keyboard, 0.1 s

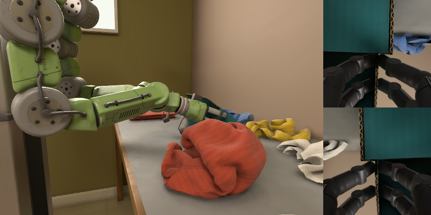R 210 147 655, 90 34 28, -29 -1 96, 1, tips 18 -8 147, 18 8 146, -18 9 147, -18 -8 147. L 153 148 841, 89 34 29, -31 1 95, 0, tips 18 6 146, 18 -7 146, -18 -7 146, -18 5 146. Base. Camera 241, 0 16 99, 100 0 0

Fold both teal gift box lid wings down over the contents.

R> a1 z2 thumb 0 -1 0 index 0 2 0 middle 0 2 0 ring 0 -2 0
